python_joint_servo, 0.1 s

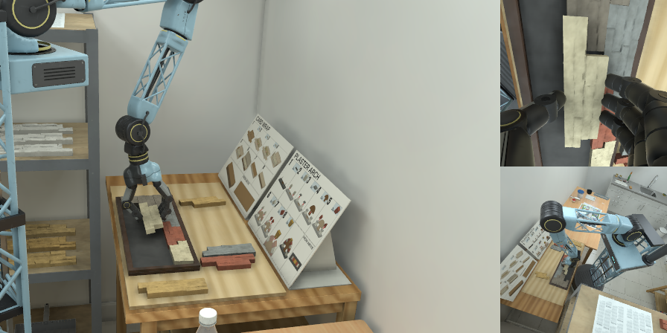R joints 3 77 -1 131 7 -39 20, 424 -54 75, 17 -11 -98, 85 -49 20, 49, tips 0 -37 175, 30 35 178, 0 35 178, -30 35 178. Torso joints 886. Camera -619 -1417 870, 69 63 -34, 69 -72 8
arm.servo_j([0.052, 1.350, -0.018, 2.284, 0.131, -0.677, 0.358])
arm.gripper.move(0.049)
arm.move_thumb(0.000, -0.037, 0.175)
arm.move_index(0.030, 0.035, 0.178)
arm.move_middle(0.000, 0.035, 0.178)
arm.move_ring(-0.030, 0.035, 0.178)
torso.move(0.886)

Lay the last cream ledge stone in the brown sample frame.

arm.servo_j([0.054, 1.375, -0.018, 2.265, 0.130, -0.684, 0.358])
arm.gripper.move(0.034)
arm.move_thumb(0.000, -0.019, 0.170)
arm.move_index(0.030, 0.024, 0.176)
arm.move_middle(0.000, 0.025, 0.176)
arm.move_ring(-0.030, 0.024, 0.176)
